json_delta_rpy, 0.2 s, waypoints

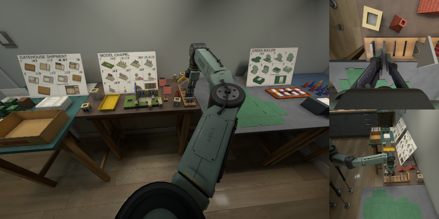R 852 -234 938, 0 0 -100, 100 0 0, 6. Base. Head -5 43. Camera 239 -7 1345, 73 -7 -68, -9 -100 0

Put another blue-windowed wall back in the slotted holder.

{"arm": {"position": {"x": 1.1, "y": 0.3, "z": -8.6}, "rotation": {"roll": 0.2, "pitch": 0.3, "yaw": 0.3}, "grip": 0.00}, "base": {"forward": 0.1, "left": 0.0, "turn_left": 0.0}}
